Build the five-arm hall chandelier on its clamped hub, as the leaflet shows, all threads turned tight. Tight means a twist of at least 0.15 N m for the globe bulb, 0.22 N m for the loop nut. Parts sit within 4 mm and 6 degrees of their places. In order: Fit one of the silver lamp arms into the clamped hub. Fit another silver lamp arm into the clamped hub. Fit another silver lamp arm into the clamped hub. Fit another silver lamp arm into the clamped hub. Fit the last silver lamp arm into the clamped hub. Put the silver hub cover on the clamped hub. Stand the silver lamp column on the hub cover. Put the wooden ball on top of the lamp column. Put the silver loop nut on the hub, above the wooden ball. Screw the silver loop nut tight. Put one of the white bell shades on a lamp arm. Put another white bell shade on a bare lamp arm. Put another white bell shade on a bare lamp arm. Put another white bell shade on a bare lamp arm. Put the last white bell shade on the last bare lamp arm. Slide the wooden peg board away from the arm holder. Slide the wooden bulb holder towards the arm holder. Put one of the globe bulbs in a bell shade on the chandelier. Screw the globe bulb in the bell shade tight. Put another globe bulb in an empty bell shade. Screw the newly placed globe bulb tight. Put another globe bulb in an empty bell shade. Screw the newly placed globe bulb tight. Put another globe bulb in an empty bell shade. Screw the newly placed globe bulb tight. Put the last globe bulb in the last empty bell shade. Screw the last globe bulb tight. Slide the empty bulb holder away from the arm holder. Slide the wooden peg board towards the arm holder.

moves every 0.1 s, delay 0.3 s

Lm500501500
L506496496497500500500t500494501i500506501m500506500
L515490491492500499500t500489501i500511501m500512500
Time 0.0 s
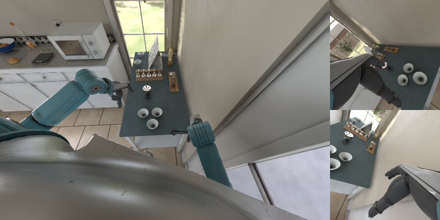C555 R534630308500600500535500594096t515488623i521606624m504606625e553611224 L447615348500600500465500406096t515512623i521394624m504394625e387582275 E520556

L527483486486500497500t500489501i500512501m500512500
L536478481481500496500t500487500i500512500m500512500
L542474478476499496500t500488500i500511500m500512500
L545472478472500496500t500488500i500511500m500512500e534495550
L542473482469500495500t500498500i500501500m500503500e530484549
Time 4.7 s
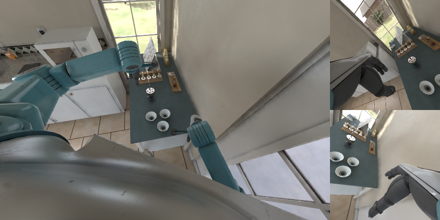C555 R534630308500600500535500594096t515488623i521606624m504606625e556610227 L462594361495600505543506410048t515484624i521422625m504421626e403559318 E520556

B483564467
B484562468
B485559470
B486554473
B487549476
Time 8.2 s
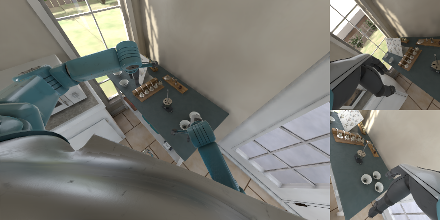C555 R534630309500600500535500594096t515488623i521606624m504606625e557610229 L462594361495600505543507410048t515484624i521422625m504421626e404559319 E520556

B521559469
B522562468
B523564467
B523566466
B523567466
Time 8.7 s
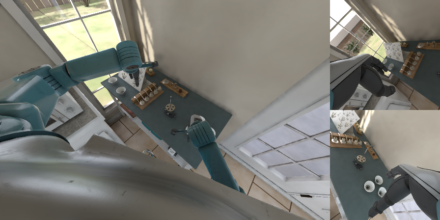C555 R534630308500600500535500594096t515488623i521606624m504606625e556610229 L462594361495600505543507410048t515484624i521422625m504421626e404559320 E520556

B524567466
B524566466
B523565466
B523563467
B522561469
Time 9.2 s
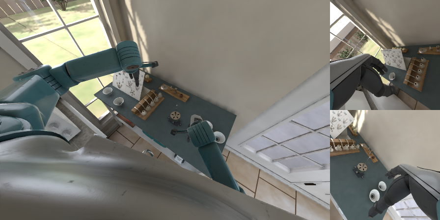C555 R534630308500600500535500594096t515488623i521606624m504606625e560610227 L462594361495600505543506410048t515484624i521422625m504421626e406559316 E520556

B520558471
B519554472
B518550474
B516546477
B513541479
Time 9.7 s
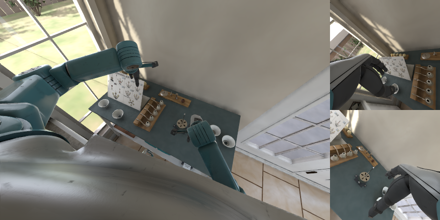C555 R534630308500600500535500594096t515488623i521606624m504606625e560610227 L462595361495600505543506410048t515484624i521422625m504421626e406559316 E520556

B511535482
B510528485
B508522489
B505516492
B503509495
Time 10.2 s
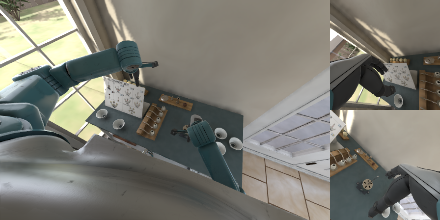C555 R534630308500600500535500594096t515488623i521606624m504606625e560610227 L462595361495600505543506410048t515484624i521422625m504421626e406559316 E520556

hold
hold
hold
hold
hold
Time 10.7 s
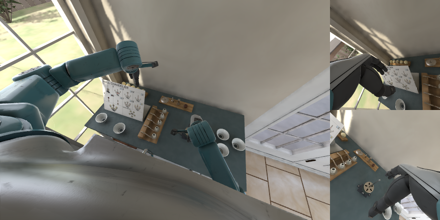C555 R534630308500600500535500594096t515488623i521606624m504606625e560610227 L462595361495600505543506410048t515484624i521422625m504421626e406559316 E520556

hold
hold
hold
R511492501
R523483503
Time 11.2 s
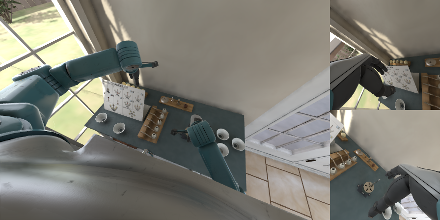C555 R534630308500600500535500594096t515488623i521606624m504606625e560610227 L462595361495600505543506410048t515484624i521422625m504421626e406559316 E520556

R535474504
R543468505e531493515
R549464506e550485522
R552461506e551481522
R552461506e540482518
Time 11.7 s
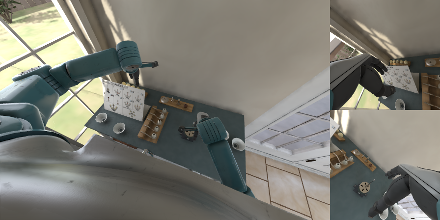C555 R544622310500600500535500594096t515488623i521606624m504606625e568609231 L462594361495600505543506410048t515484624i521422625m504421626e406559316 E520556

R551461506
R551461506
R552461506
R552462506
R552462506
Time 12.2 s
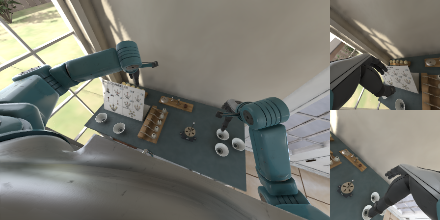C555 R574599313500600500535500594096t515488623i521606624m504606625e588599241 L462594361495600505543506410048t515484624i521422625m504421626e406559316 E520556

R551461506e540465506
R551461506e552454497
R552461505e553447490
R553462505e544448488
R552461506e529455494
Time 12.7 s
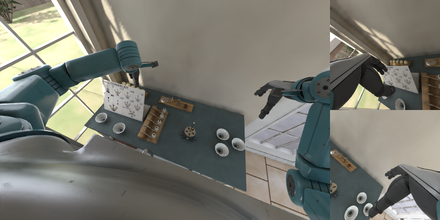C555 R599581316500600500535500594096t515488623i521606624m504606625e608582245 L462595361495600505543506410048t515484624i521422625m504421626e406559316 E520556

R551461506
R547464506
R543468505
R535474504
R525481502
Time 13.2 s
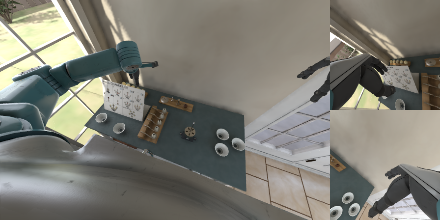C555 R626561319499600500535501594096t515488623i521606624m504606625e622560244 L462595361495600505543506410048t515484624i521422625m504421626e406559316 E520556

R513490501
hold
hold
hold
hold
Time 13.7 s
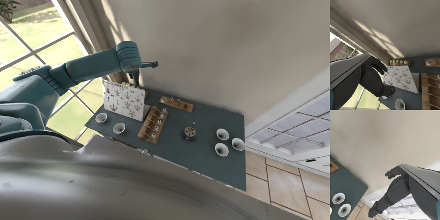C555 R640550320500600500535500594096t515488623i521606624m504606625e623552247 L462595361495600505543506410048t515484624i521422625m504421626e406559316 E520556

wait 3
R500501500 L500501500
R500503500e500503500 L500503500e501506500
R500506500e500507501 L500506500e501513499
R500510501e500511501 L500510500e502517499
R500513501e499513501 L500513500e502519499
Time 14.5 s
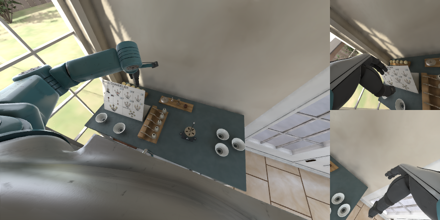C555 R640551320500600500535500594096t515488623i521606624m504606625e623552247 L462595361495600505543506410048t515484624i521422625m504421626e406560316 E520556

R500516500e500517501 L500516500e502522499
R500519500e500520501 L500519500e502526499
R500522500e500523501 L500523500e502528499
R500525500e500525500 L500525500e501529498
R500528500e500527499 L500528500e501530498
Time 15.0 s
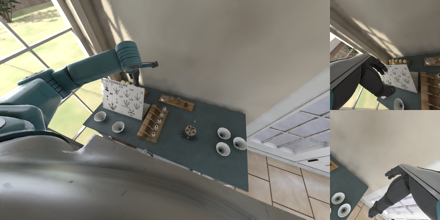C555 R640551320500600500535500594096t515488623i521606624m504606625e623551247 L462595361495600505543506410048t515484624i521422625m504421626e406562315 E520556

R500526500e500525499 L500526500e501529499
R500523500e501523500 L500524500e501527499
R500521500e500522501 L500521500e501525500
R500521500e500522501 L500521500e501525500
R500520500e501521502 L500520500e501524501
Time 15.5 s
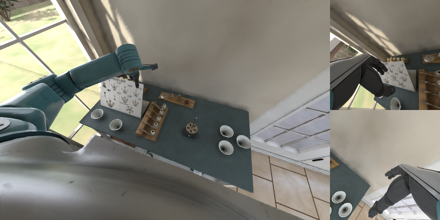C555 R639552319500600500535500594096t515488623i521606624m504606625e623554246 L462596360495600505543506410048t515484624i521422625m504421626e407566313 E520556

R500523500e501523501 L500522500e501525500
R500522500e501522501 L500522501e501524500
R500521500e501521501 L500521500e501523501
R500521500e501522502 L500521500e500522502
R500523500e501523502 L500523500e500522502
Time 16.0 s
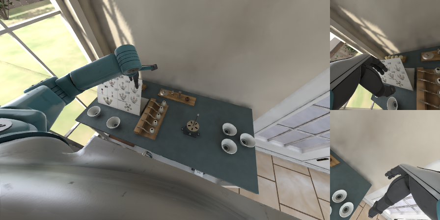C555 R639553318500600500535500594096t515488623i521606624m504606625e623553245 L461597359495600505543506410048t515484624i521422625m504421626e407567312 E520556

R500522501e501522502 L500522500e500521502
R501521500e501521502 L500520500e499519503
R501520500e502521502 L500520500e499518503
R500520500e502521502 L500521500e499519503
R500522500e502523501 L500523500e499519503
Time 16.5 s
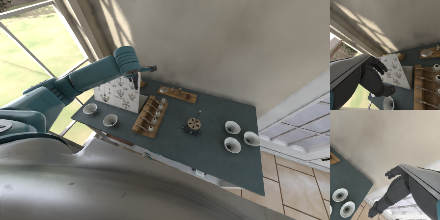C555 R638553316500600500535500594096t515488623i521606624m504606625e623555244 L461596357495600505543506410048t515484624i521422625m504421626e406568311 E520556

R500522500e502523502 L500522500e499519503
R500522500e502522502 L500520500e499519504
R500522500e502523502 L500522500e499519504
R500523500e502524502 L500524500e499519504
R500522501e502523503 L500522500e499519504
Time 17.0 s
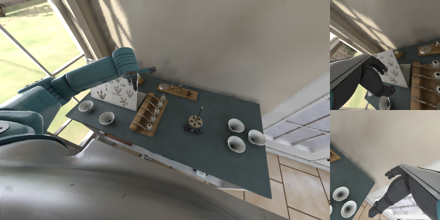C555 R638552314500600500535500594096t515488623i521606624m504606625e623554242 L460596355495600505543507410048t515484624i521422625m504421626e404565311 E520556

R500523500e502523503 L500521501e499519504
R500523500e502524502 L500523500e499519504
R500523500e502524502 L500524500499500500500e499519504
R500521500e503522503 L500521500e499517504
R500520500e503521502 L500520500e499517505
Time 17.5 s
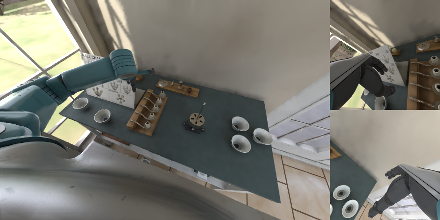C555 R637552311500600500535500594096t515488623i521606624m504606625e623557240 L459596352495600505543506410048t515484624i521422625m504421626e402565310 E520556

R500520500e503521503 L500520500e498517505
R500522500e503523503 L500522500e498518505
R500523500e503524502 L500523500e498518505
R500523500e503523502 L500522500e498518505
R500521500e503522503 L500520500e499517505
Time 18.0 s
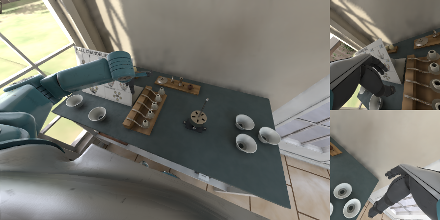C555 R635552308500600500535500594096t515488623i521606624m504606625e623557238 L458596349495600504543506410048t515484624i521422625m504421626e400563309 E520556

R500520500e503522503 L500521500e499517505
R500520500e503521503 L500520500e499516505
R500520500e504521502 L500520500e498516505
R500519500e504521503 L500519500e498516506
R500518500e504521504 L500518500e499516506
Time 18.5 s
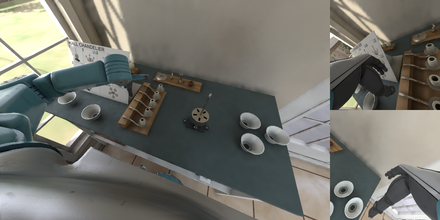C555 R634552304500600500535500594096t515488623i521606624m504606625e623558235 L456596345495600504543506410048t515484624i521422625m504421626e398560307 E520556

R500515499e504518505 L499515500e499515506
R500511499e503514503 L499511500e499511505
R500507499e502508502 L500507500501500500500e500507503
Re501504500 L500504499e500503502
hold
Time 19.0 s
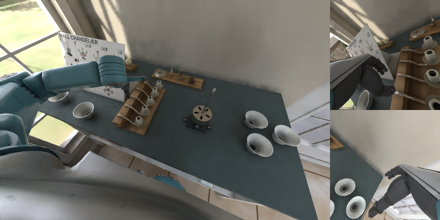C555 R632549299500600500535500594096t515488623i521606624m504606625e624557232 L454593340495600504543506410048t515484624i521422625m504421626e395557306 E520556

hold
hold
L510501510496495497500e511499509
L522501520491489493500e523498519
L533501530487484489500e535494526
L539500536486480487500e540488528
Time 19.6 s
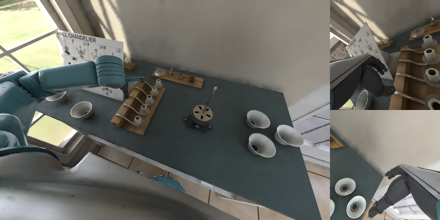C555 R632549299500600500535500594096t515488623i521606624m504606625e624557232 L456593341497600503545504411048t515484624i521422625m504421626e397557307 E520556

L542500537490477491500e548482529
L542500535496476497500e556479527
R500501500 L540501532503475507500e566477523
L537501529509475516500e576476517
L533502525512476519500e581478508
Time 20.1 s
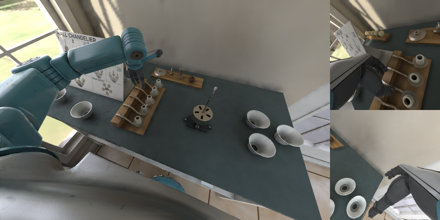C555 R632549299500600500535500594096t515488623i521606624m504606625e624557232 L476593357515598486573480434048t515484624i521422625m504421626e420549321 E520556

L529503522512479518500e579484498
L518509514508486512500e555493493
L507516506e526500495
L500514502e507502499
hold
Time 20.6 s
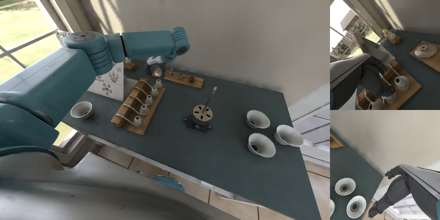C555 R632549299500600500535500594096t515488623i521606624m504606625e624557232 L491594370491600502593510465048t515484624i521422625m504421626e458540324 E520556

L500502500
hold
L500501500
hold
hold
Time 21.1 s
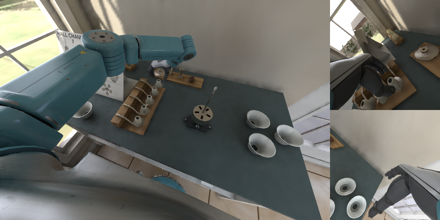C555 R632549299500600500535500594096t515488623i521606624m504606625e624557232 L491599371489599504594512467048t515484624i521422625m504421626e460541324 E520556

L500506500t500495500i500505500m500505500
L500511500
L500514500m500505500
L500513500t500496500i500505500m500505500
L500513500i500505500m500505500
L500511500t500497500m500505500
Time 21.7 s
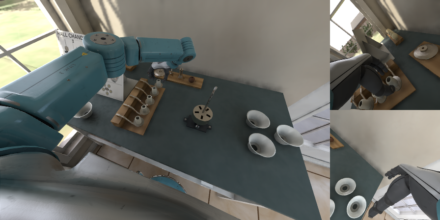C555 R632549299500600500535500594096t515488623i521606624m504606625e624557232 L492602371489599504594512467039t515480624i521426625m504426626e460543324 E520556

L500507500t500497500i500505500m500506500
Lt500497500i500505500m500505500
Lt500497500m500506500
Lt500497500i500505500m500506500
Lt500496500i500505500m500506500
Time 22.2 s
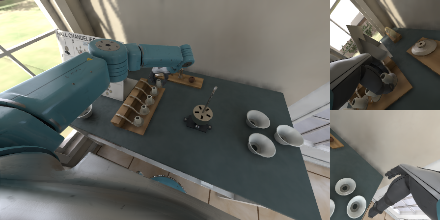C555 R632549299500600500535500594096t515488623i521606624m504606625e624557232 L492607371489599504594512467028t515476624i521433625m504434626e461545323 E520556

Li500505500m500500499
L500500500t500496500i500499500
Lt499500500i500502499m500503499
Lt500495499i500506498m500506499
Lt501489497i499511497m500508498
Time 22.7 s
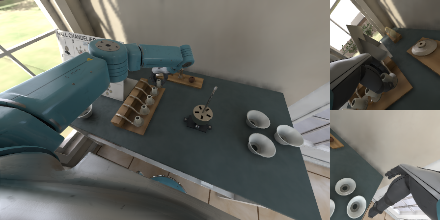C555 R632549299500600500535500594096t515488623i521606624m504606625e624557232 L491607371489599504594512467021t515472624i521436626m504436625e461545323 E520556

Lt501485496i499512497m500508498
L501494500m500506498
L501484500t501485496m500507498
L501475500
L500472500e497481502
L500472498500503500500e495477503
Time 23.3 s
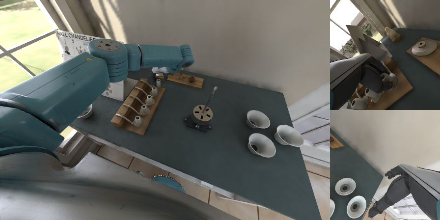C555 R632549299500600500535500594096t515488623i521606624m504606625e624557232 L491605371489599504594512467017t515471624i521439626m504439626e461544323 E520556

L502473494500508500500e491473503
L504478489500516501500e485470502
L505485483499526501500e479467501
L506490478498532501500e474471500
L506492476497534500500e473479500
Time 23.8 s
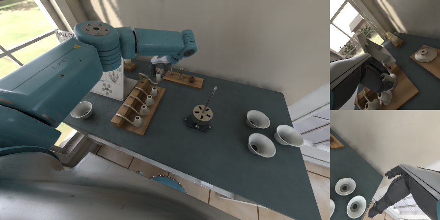C555 R632549299500600500535500594096t515488623i521606624m504606625e624557232 L493590368489599505589512456017t515472624i521439626m503440626e456531325 E520556

L507493476497534500500e472484499
L507493477498535500500e473487498
L507492477498535500500e472489497
L507492477498534501500
L507492477498534501500
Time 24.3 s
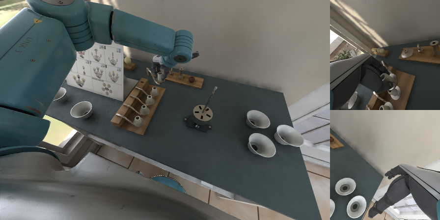C555 R632549299500600500535500594096t515488623i521606624m504606625e624557232 L496586358492599508553511416017t515472624i521439626m503440626e442520324 E520556

L507492477498534500500
L507492477497535500500
L507492477498535500500
R500500500 L507492477498534500500
L507492478498534500500
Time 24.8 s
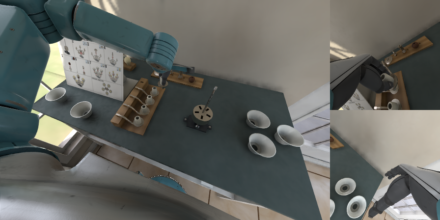C555 R632549299500600500535500594096t515488623i521606624m504606625e624557232 L499582345496600508492508401017t515472624i521439626m503440626e427517322 E520556

L507492478498534501500e477499492
L507492478498535501500e480497492
L507492477498535500500e483498493
Re501500499 L507493478497535500500e487499494
L507492478498535500500e492498495
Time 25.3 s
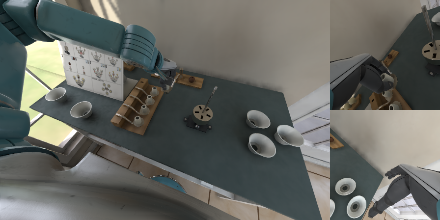C555 R632549299500600500535500594096t515488623i521606624m504606625e624557232 L503578333499600506434505425017t515472624i521439626m503440626e414517318 E520556

L507492478498534500500
L507493479498533501500
L506497481498532501500
L505505485499524500500
L502515492499512500500
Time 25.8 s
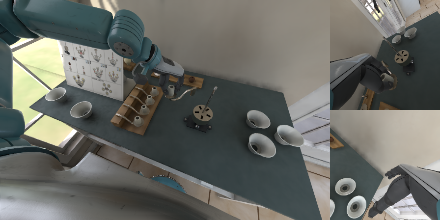C555 R632549299500600500535500594096t515488623i521606624m504606625e624557232 L507574320501600502401502483017t515472624i521439626m503440626e411517316 E520556

L500517497
L500510500
hold
L500500500
hold
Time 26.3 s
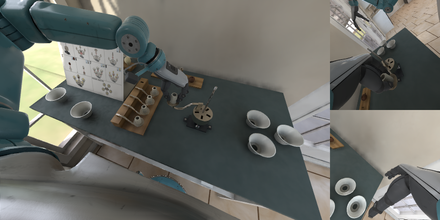C555 R632549299500600500535500594096t515488623i521606624m504606625e624557231 L509579316501600500400501506017t515472624i521439626m503440626e413521318 E520556

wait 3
L499504500501500498500
L499507500502501497500
L499508499502501498500
L500507499
L500507500
